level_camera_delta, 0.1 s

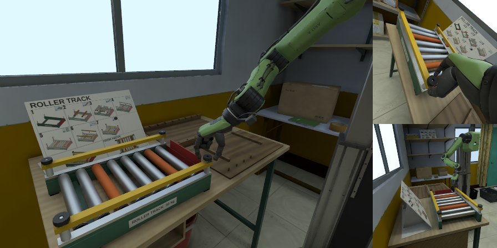R 82 315 569, -2 100 0, -99 -2 13, 23, tips 15 20 124, 15 74 125, 7 44 74, -10 40 66. Base. Camera 445, 1 34 94, 100 -4 0

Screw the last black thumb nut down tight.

R509498504500500500500t500500500i500500500m500500500r500500500 B500500500
